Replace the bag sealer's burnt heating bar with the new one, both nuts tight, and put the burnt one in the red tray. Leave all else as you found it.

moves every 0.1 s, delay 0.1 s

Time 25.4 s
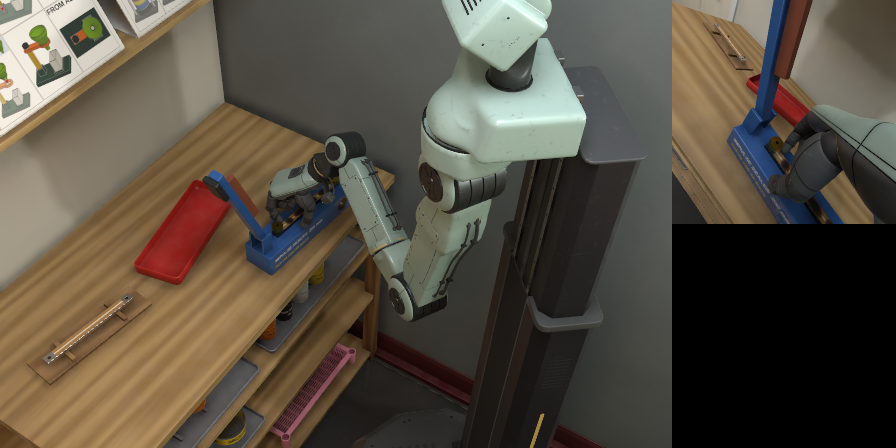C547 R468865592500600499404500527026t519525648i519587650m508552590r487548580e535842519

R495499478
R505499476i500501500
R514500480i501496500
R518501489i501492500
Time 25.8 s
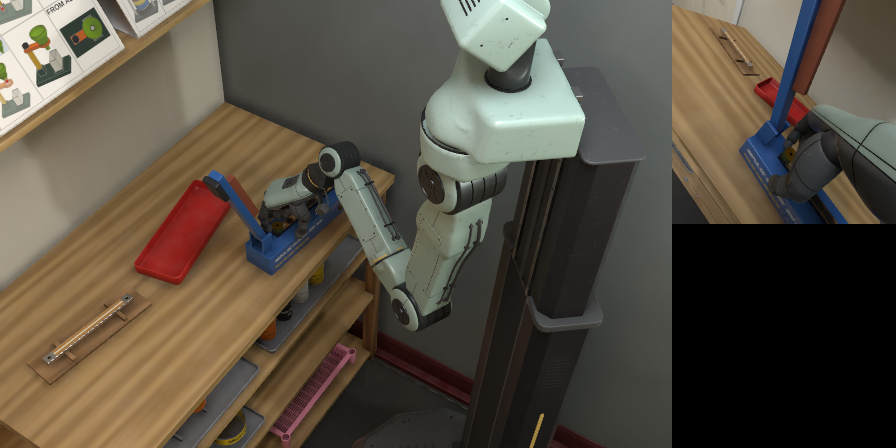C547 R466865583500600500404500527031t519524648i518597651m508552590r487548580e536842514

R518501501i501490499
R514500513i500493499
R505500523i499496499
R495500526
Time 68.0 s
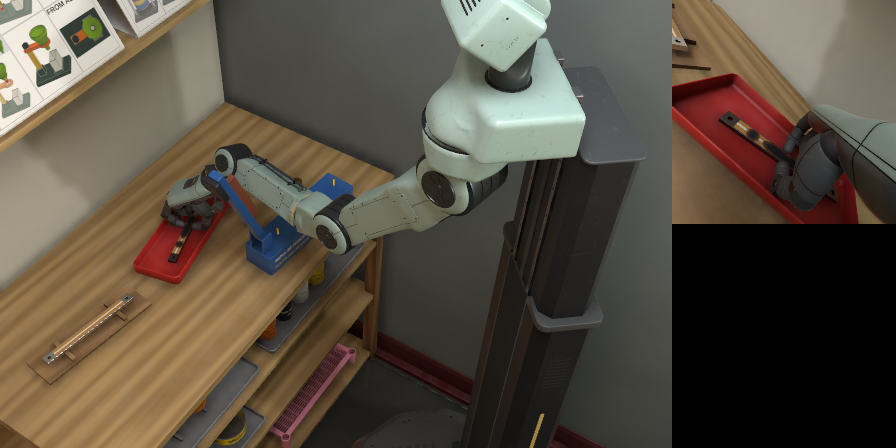C547 R406887608498600500403498522008t523537629i524575631m508554575r487552568e498820546

Rt500496500i499504499
Rt500497500
Ri499503500
Ri499504501
hold
Rt500497501
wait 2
R499491500t500496501
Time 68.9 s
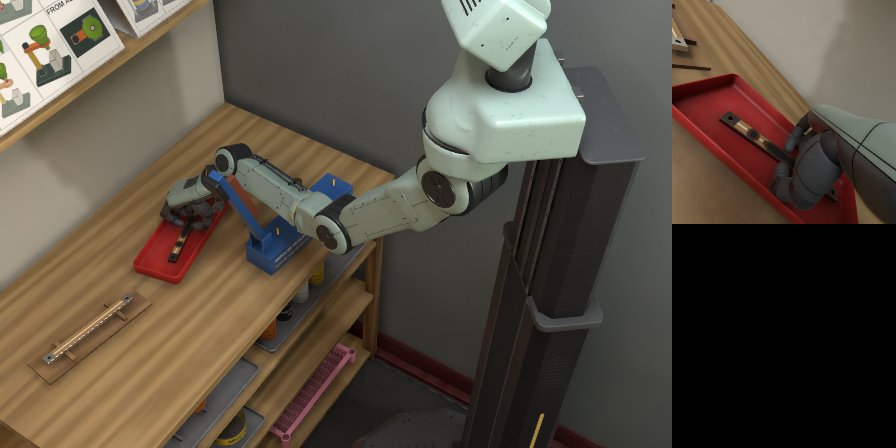C547 R406887608498600500403498522011t523536628i523577630m508554575r487552568e498820546

R499480500i499504501
R500467500i500501500m500500501r500499501
R502459500500500500500t500501499i500499500m500499506r500498506
R507453502501501501500i500498500m500497509
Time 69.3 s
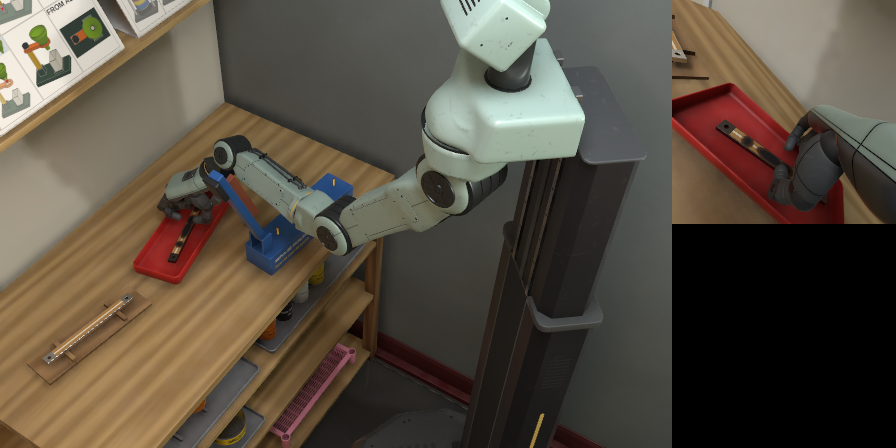C547 R406879608498600500403498522016t523532629i523581630m508554575r487551568e499821546

R516454506502502502500t500498499i500502500m500498509r500499507
R530465512505504505500t499497500i499503500m500500507r500499506
R543479516507507507500m500501505r500499505
R550488516507507507500
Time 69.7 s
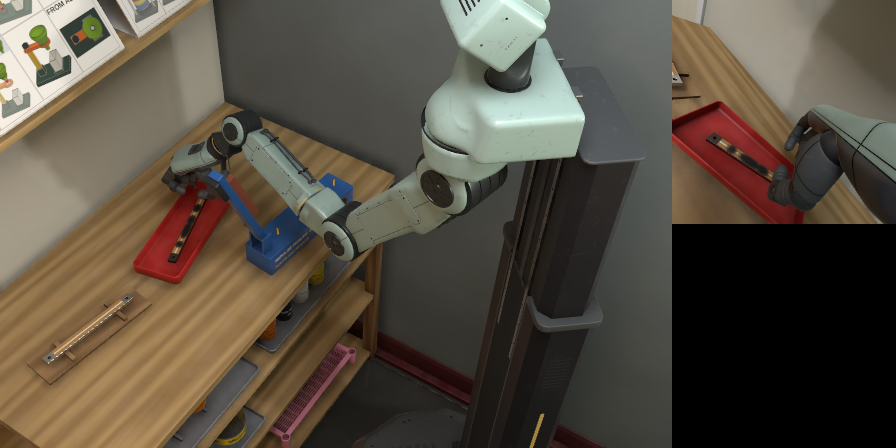C547 R413860611493600506404492526016t523531628i523582630m508552586r487549577e504825544

R552491514507507507500t500499500i500501500
R553493506505507505500r500500501
R553494497503506503500
R550496486500505500500
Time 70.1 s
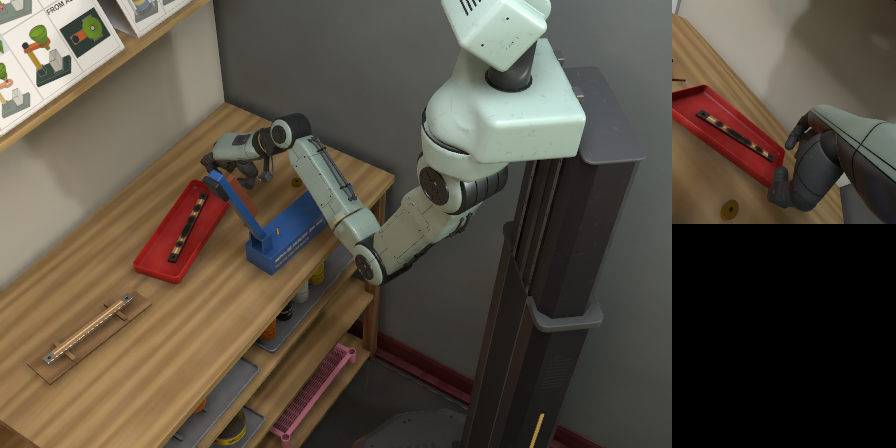C547 R435855616484597517409479535019t522530629i523583630m508552589r487549579e520835535

R547498477497504498500
R545500471495503496500
R542501468494503495500
R541501468494503494500
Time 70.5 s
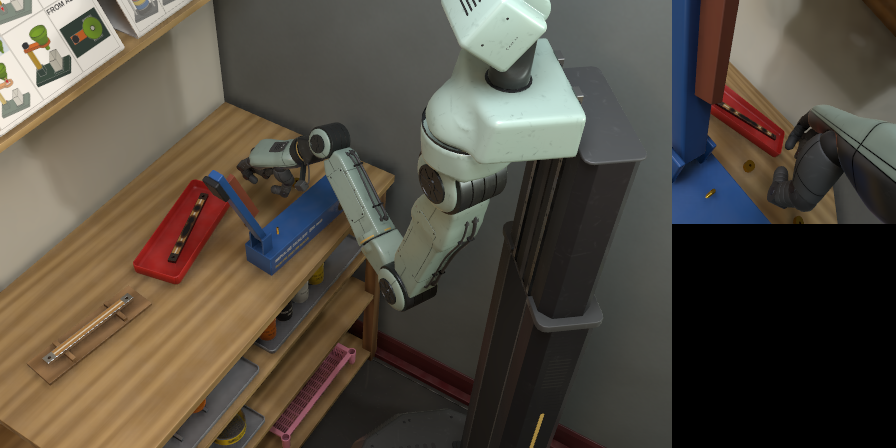C547 R456854607486598515411481541019t522530629i523583630m508552589r487549580e531840523

R541500467494502494500
R540500465493502494500
R535501462493503494500
R524501456494503495500
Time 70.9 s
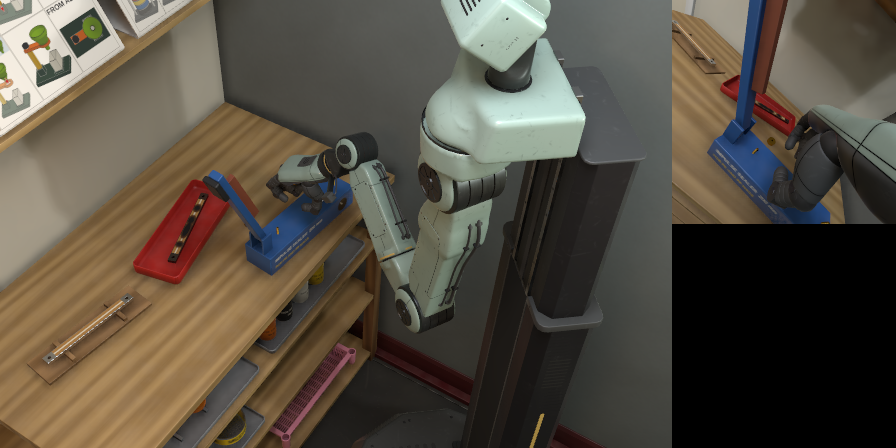C547 R474854591494600508411491546019t522530629i523583630m508552589r487549580e539843511

R511500451495502496500
R495500451496502497500
R482501454497502498500
R476501459
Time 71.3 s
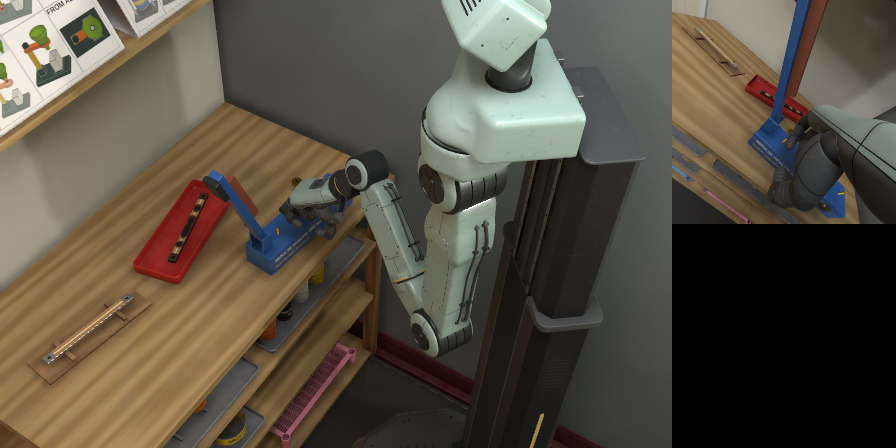C547 R479854571499600501413499550019t522530629i523583630m508552589r487549580e546844498

R474500462499501500500
R473500464
R473500464500501500500
R472500464499502501500
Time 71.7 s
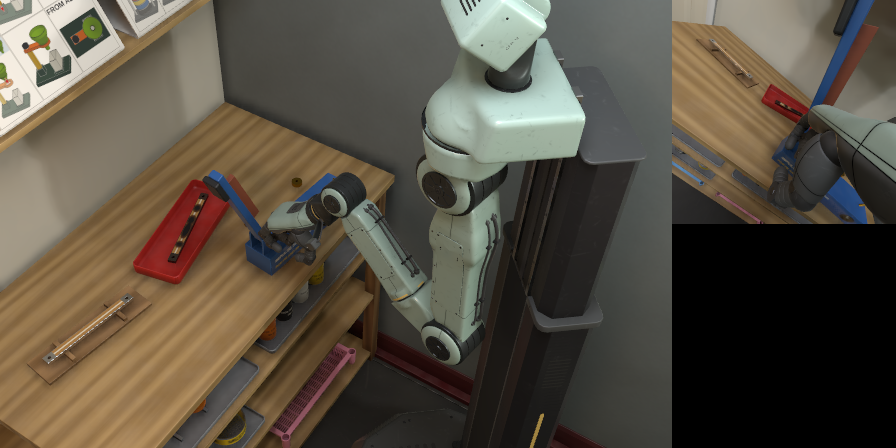C547 R468854553500600500414500552019t522530629i523583630m508552589r487549580e551843495

R470500466
R468501468500501502500
R462501471500501503500
R456501474500501505500
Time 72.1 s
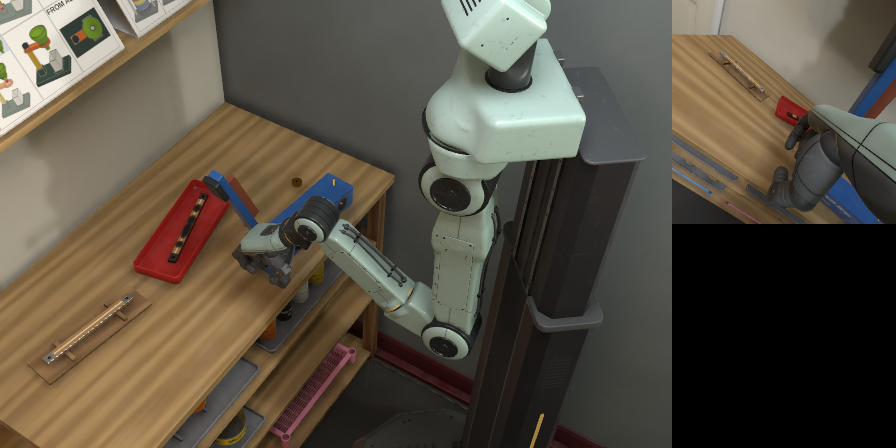C547 R454854538499600501416499554019t522530629i523583630m508552589r487549580e550843498

R452501482500502506500
R449501489500502507500
R448501494501502509500
R448501498501502510500
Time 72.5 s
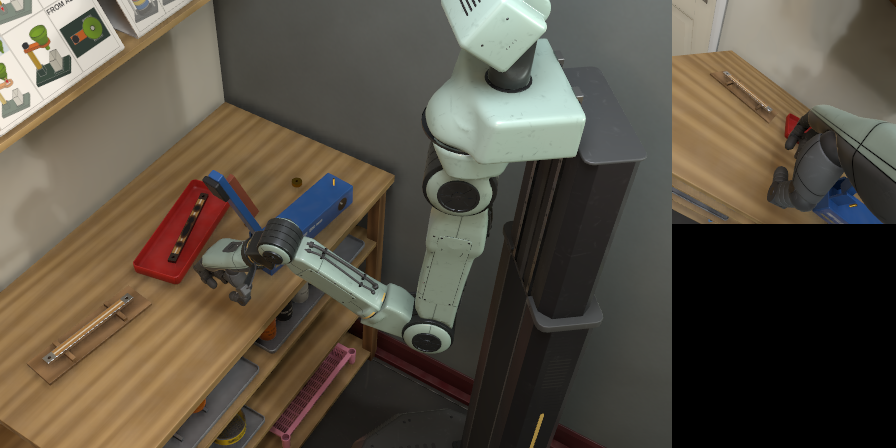C547 R433855530492600502418492556019t522530629i523583630m508552589r487549580e538843502

R448502500501502510500
R448502501501501509500
R447504501501502507500
R447506501500502505500
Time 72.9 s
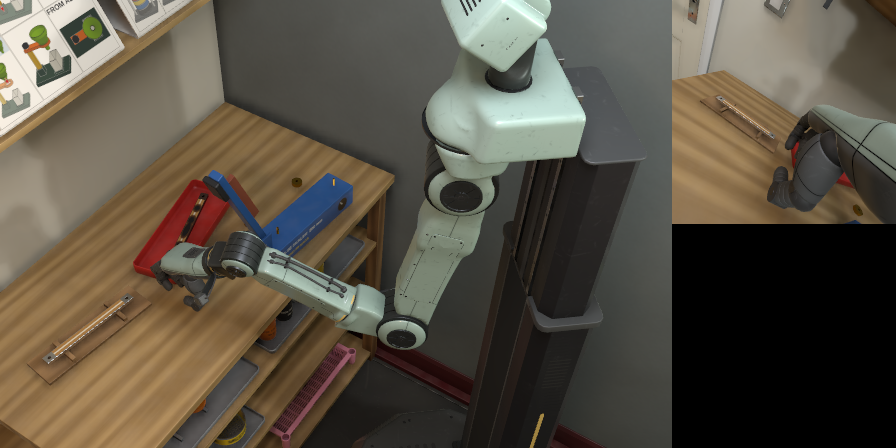C547 R409855529480598504421481558019t522530629i523583630m508552589r487549580e525842503

R447508500500502502500
R447510500499502499500
R451511501499502496500
R455511501499502495500
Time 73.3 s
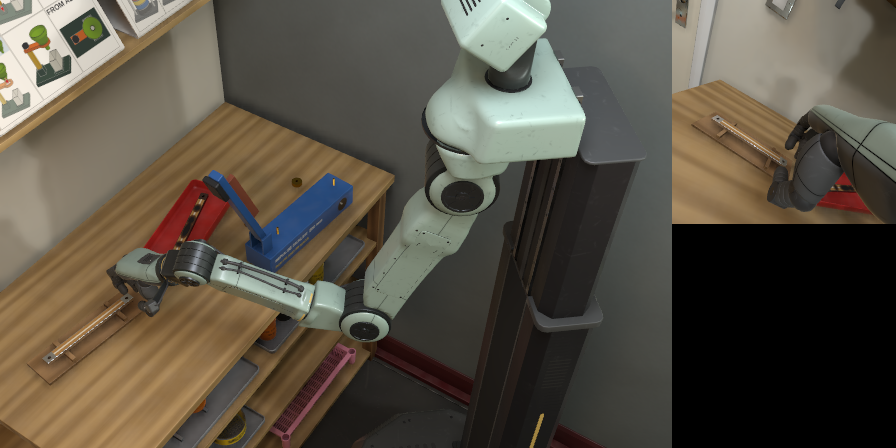C547 R385859529478597504423480561019t522530629i523583630m508552589r487549580e505836504

R459511501498502494500
R465512501498502494500
R468513502499501495500
R476518502499501495500
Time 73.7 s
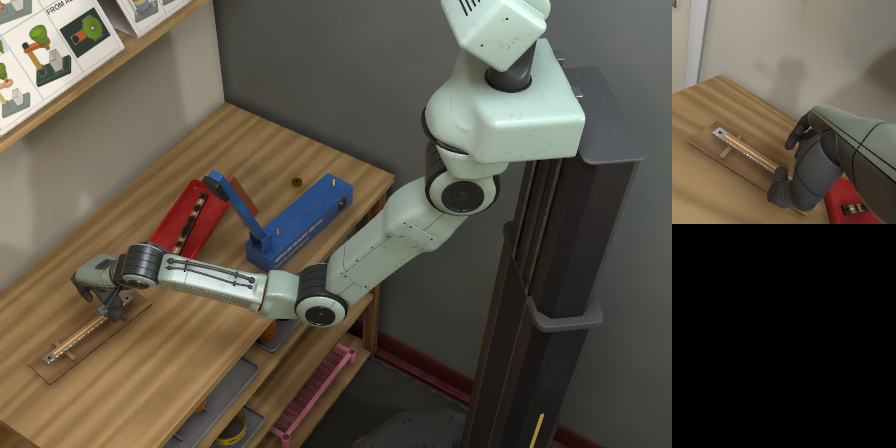C547 R367865529488599502424489564019t522530629i523583630m508552589r487549580e485825505

R486524502499501494500
R494524503500500495500
R499519503500500497500
R501512503500501498500
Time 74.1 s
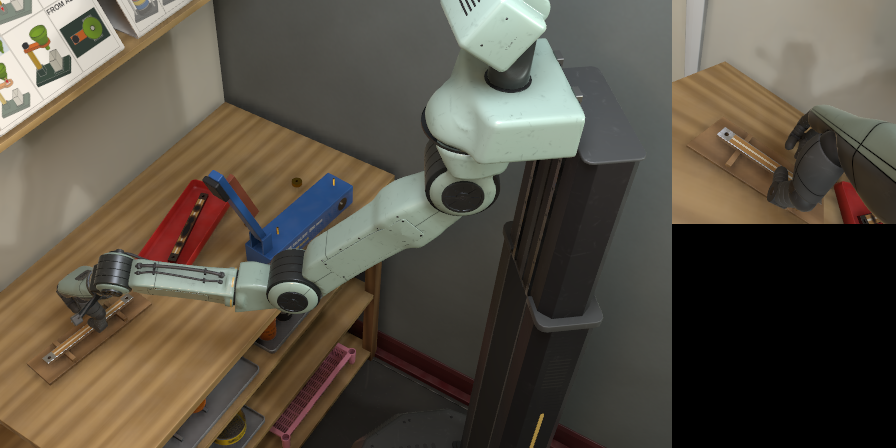C547 R360874529497600501423497564019t522530629i523583630m508552589r487549580e474815506

hold
R500500501
hold
hold
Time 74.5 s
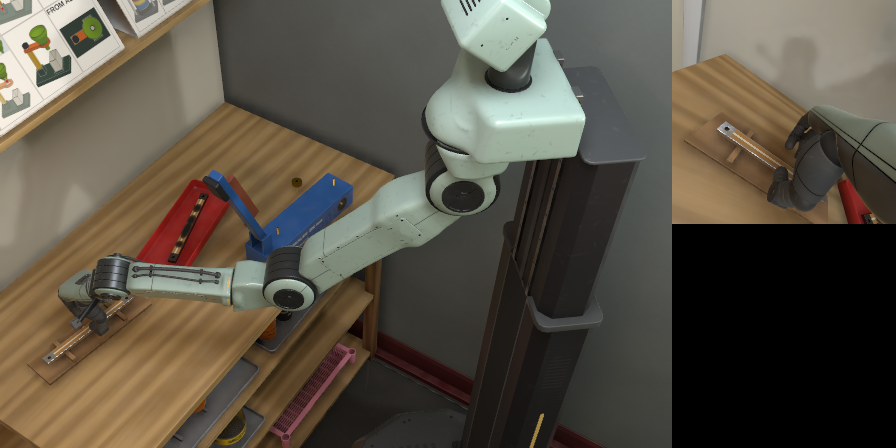C547 R360877529499600501424498565019t522530629i523583630m508552589r487549580e473814506

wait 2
R500509501t500502500i500498500
R500517502500501500500i500498499r500500499
R500518501t500501500i500499500r500499500
R500514500i500499500r500500499
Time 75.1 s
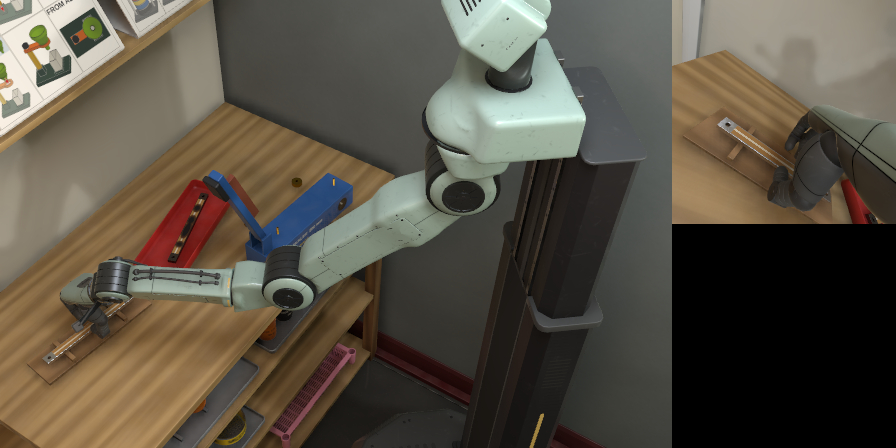C547 R360881530499600501424498565017t522531629i523582630m508552589r487549580e472814506

R501507499t500503499i500497499m500500498r500500498
Rt500499500i500499500m500500501r500500501
R500500500t500500501r500500501
Rt500500501i500499501
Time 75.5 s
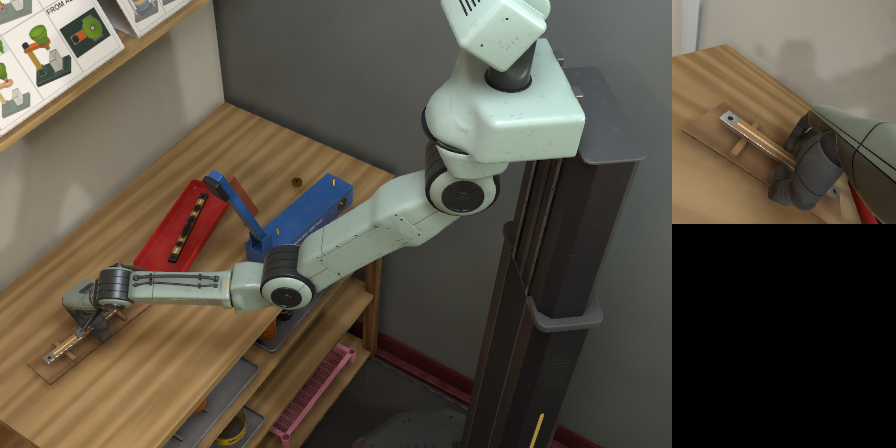C547 R361884530499600501425498566015t522532628i523580630m508552588r487548578e472813506

Rt500505500i501495500
Rt500508499i501492500
Rt500510500i501495500
Ri500495500
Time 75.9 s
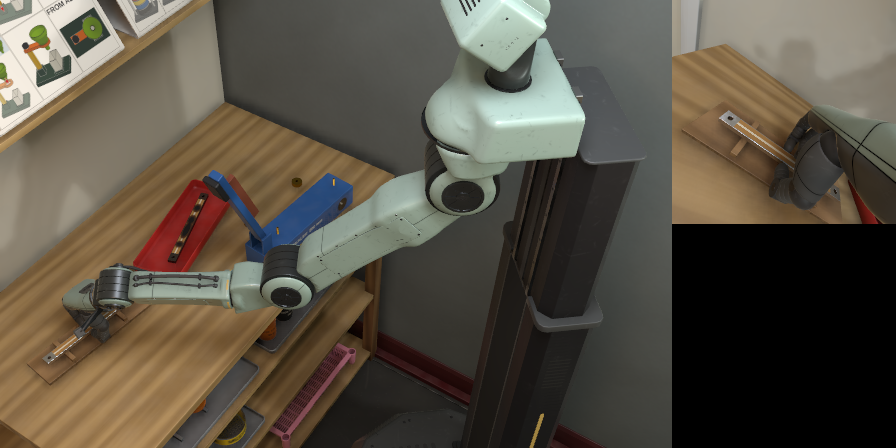C547 R360885530499600501424498566009t522536629i524575630m508552590r487548580e472813506

Rt500496499i500499499m500500499
Rt500497498i500496498m500500497r500500498
Rt500500497i501494497m500499496r500500496
Rt501503498i501496498m500500496
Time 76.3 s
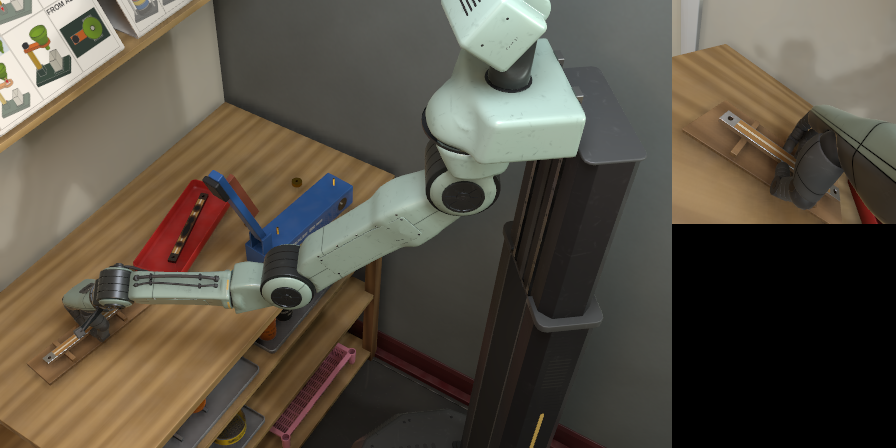C547 R360885530499600501424498566008t522536628i524573630m508552589r487548579e472813506

Rt501506498i501495498m500500496r500500496
Rm500500496r500500497
R500499500t500505499m500500496r500500497
Rm500500496r500501497
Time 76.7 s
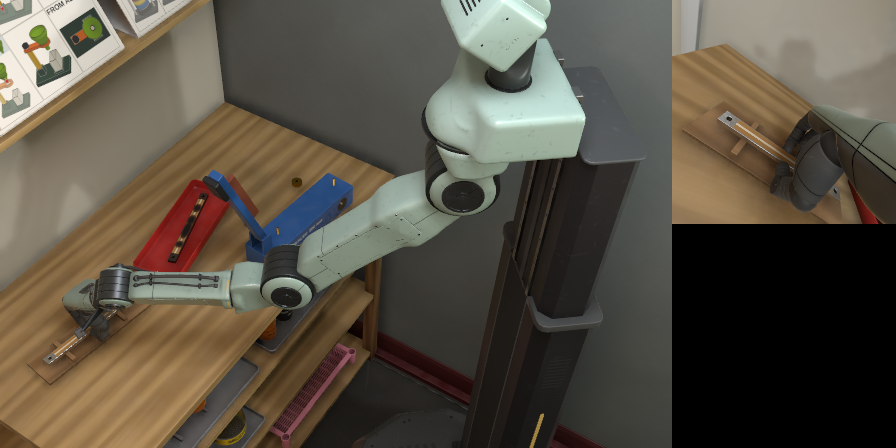C547 R361885530499600501425498566006t523537628i524572630m508552583r487548574e472813506

R500498500m500500496r500501497
R500490500
R500479500t501506498i501494498m500501497r500501497
R500468500
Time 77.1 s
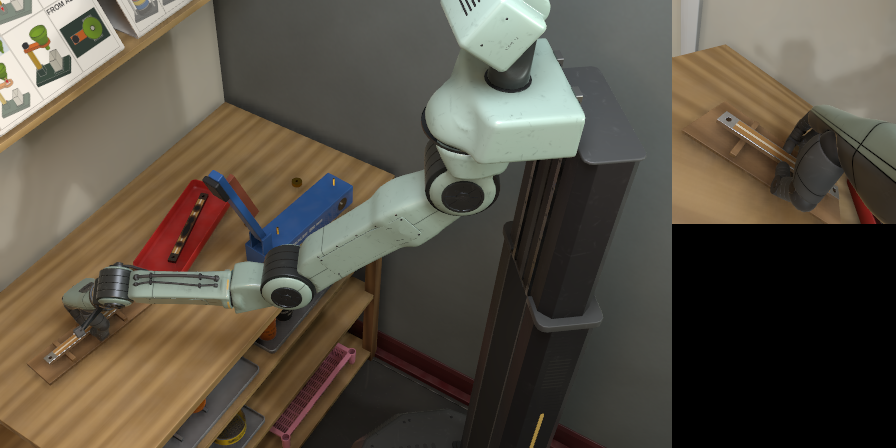C547 R360883530499600501424498566006t522537628i524572630m508552578r487549570e472814506

R503461499
R511463497m500501499r500502499
R520469495501500501500
R527478493502500502500
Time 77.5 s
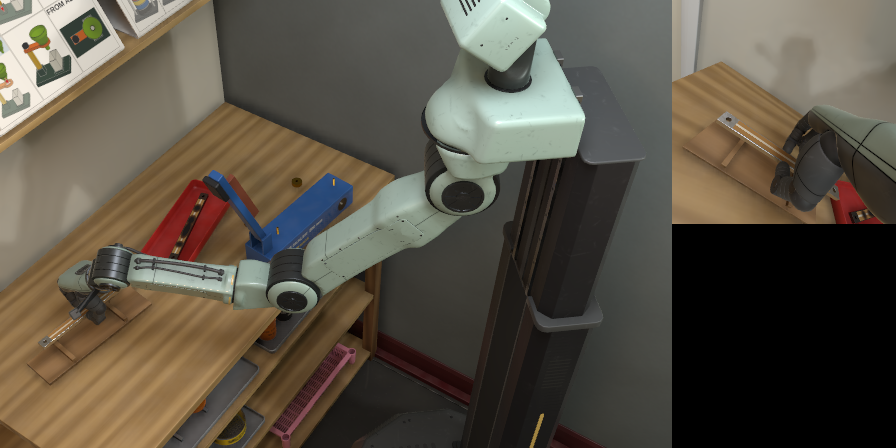C547 R362868529498600501425498566006t522537628i524572630m508554576r487551568e475817506

R534489491503500503500
R540497489505500505500
R544500487506500506500
R547501487506500507500
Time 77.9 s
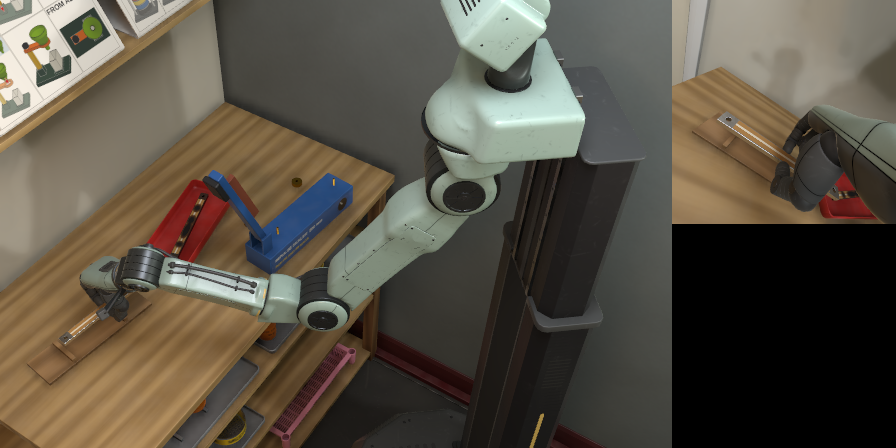C547 R377861525492599507425489565006t522537628i524572630m508554576r487552567e491828502

R550501486506500507500
R552501486506500506500
R553502486505500504500
R553502487
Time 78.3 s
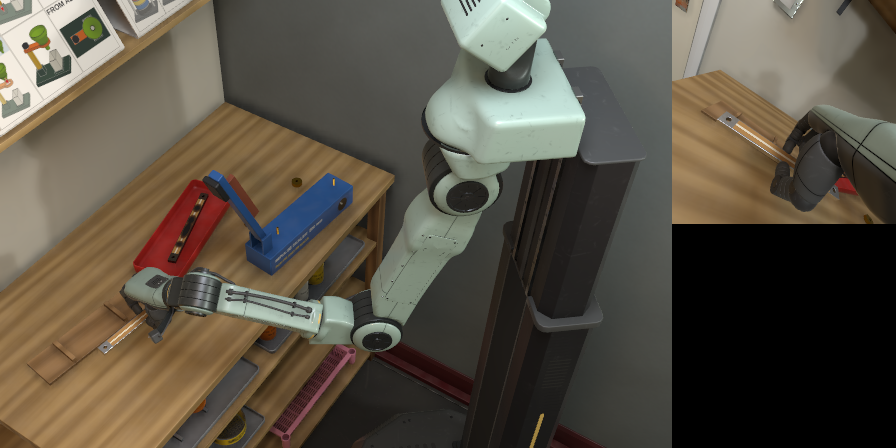C547 R398861519481597516427475563006t522537628i524572630m508554576r487552567e516840499

R552501489501499500500
R552501491
R552501499497500496500
R551500510493500491500
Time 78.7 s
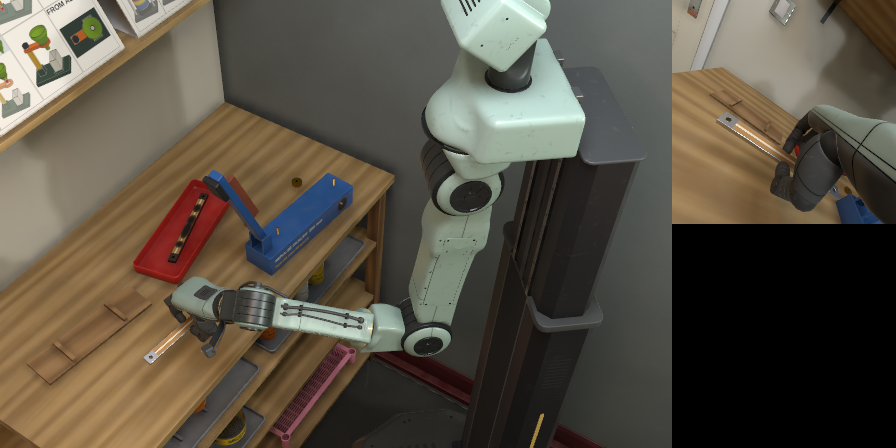C547 R421861514478596518427471562006t522537628i524572630m508554576r487552567e539843500

R545500522491500488500
R536500530491500487500
R531500535492500489500
R531500538495500493500
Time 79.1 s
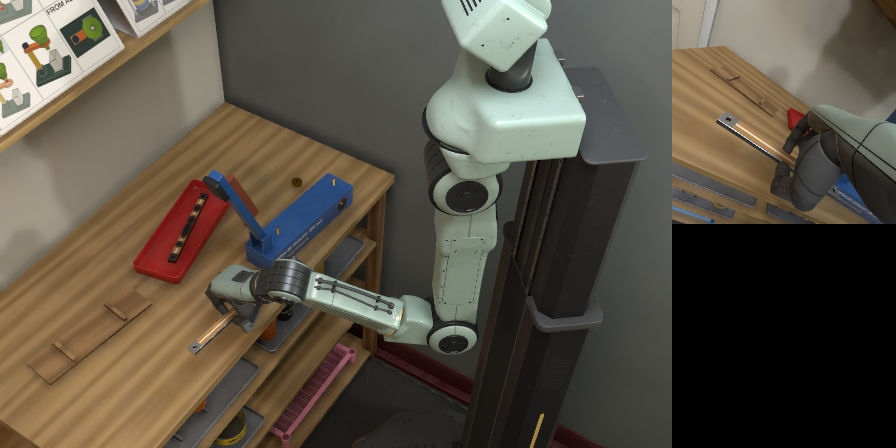C547 R441861522492599506424490564006t522537628i524572630m508554576r487552567e550843500

R532500539498500496500
R531500538
R529500537
R528500536
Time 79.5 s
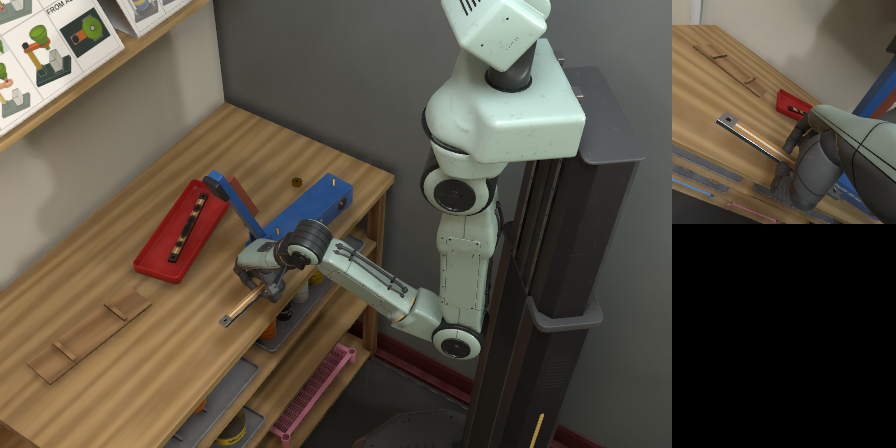C547 R455862538499600500423499564006t522537628i524572630m508554576r487552567e555843497

R528500536501500500500
R528500535
R527500534
R526500534
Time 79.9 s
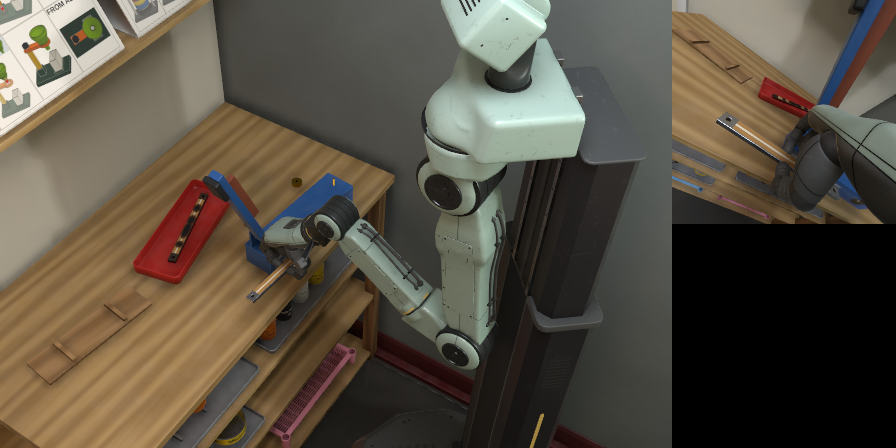C547 R468862554498600500423498564006t522537628i524572630m508554576r487552567e557842491

R526500534
R527500534
R527500538
R525500543501499499500
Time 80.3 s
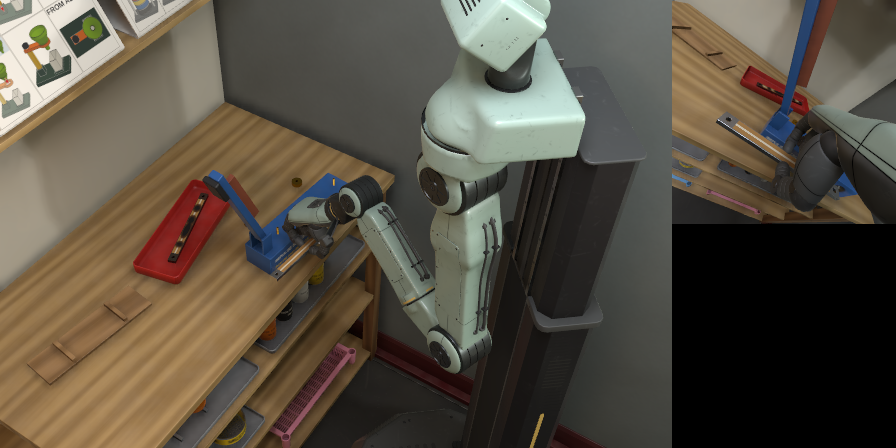C547 R480862569498600501423498564006t522537628i524572630m508554576r487552567e552843489

R517500548
R504502551500500499500
R492502550
R482502544
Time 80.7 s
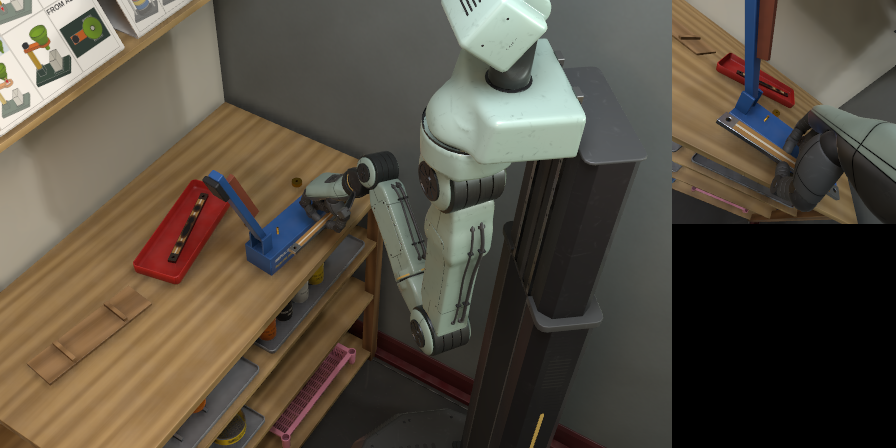C547 R488862589498600501422498563006t522537628i524572630m508554576r487552567e544844502

R479503536
R480503528
R485505520
R491508511
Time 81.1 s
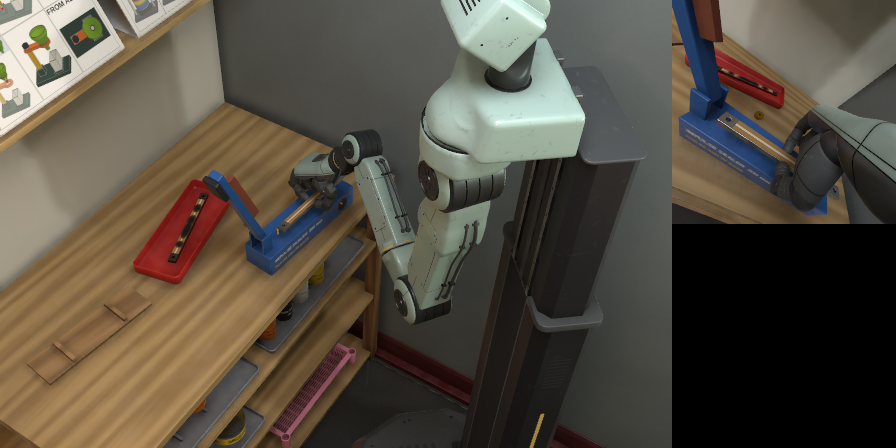C547 R480864606499600500422499563006t522537628i524572630m508554576r487552567e537842518

R496507504
hold
R499500499
hold
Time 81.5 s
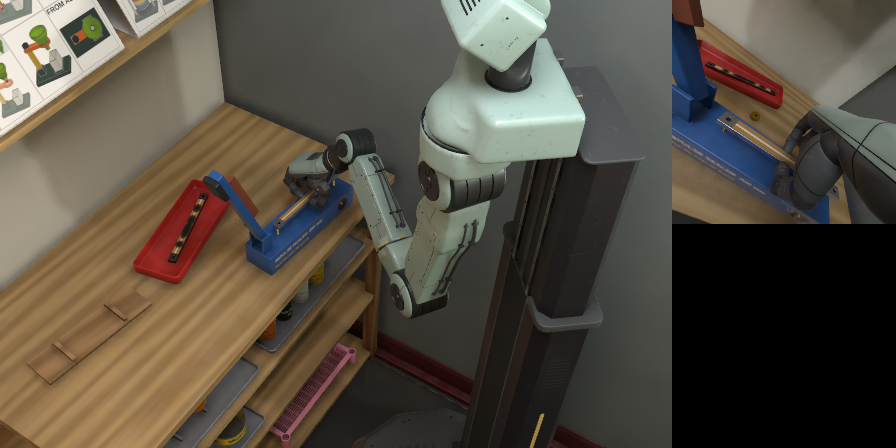C547 R478867610499600501422499563006t522537628i524572630m508554576r487552567e536841520

R500500500
hold
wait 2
R500501500500501500500
R499502500501502500500
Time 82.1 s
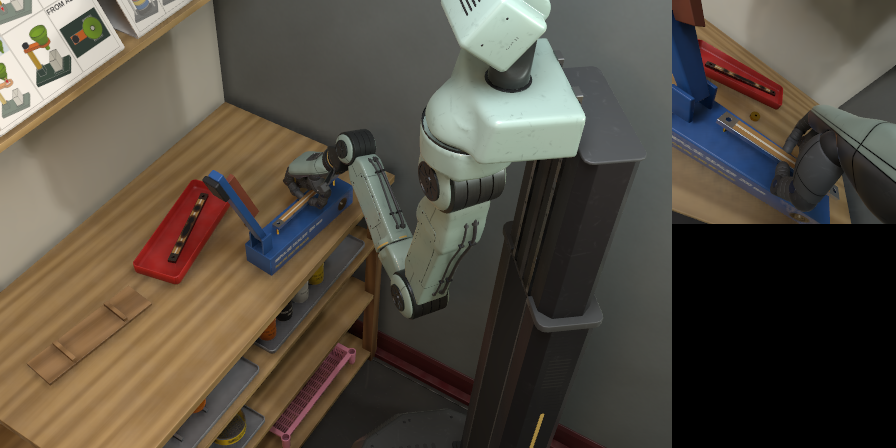C547 R478867610499600501422498563006t522537628i524572630m508554576r487552567e536841520

R499502500501502499500
R499501500
R500501500
hold
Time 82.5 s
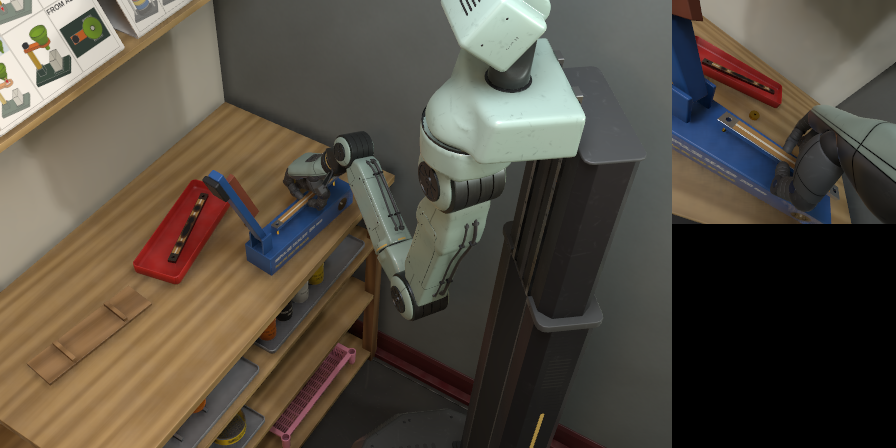C547 R478868610500600502424499565006t522537628i524572630m508554576r487552567e536842519

R500501500
R500501500
R500502500
R500502500
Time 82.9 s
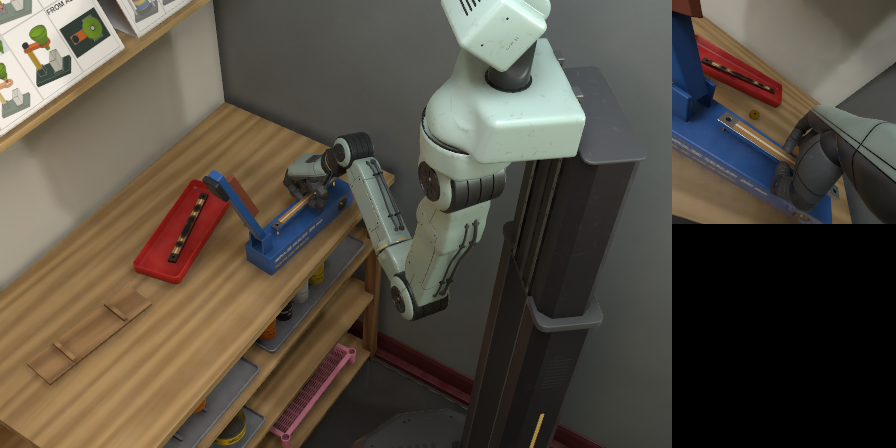C547 R478868610500600502424499565006t522537628i524572630m508554576r487552567e536842519

R500503500
R500504500
R500504500
R500504500
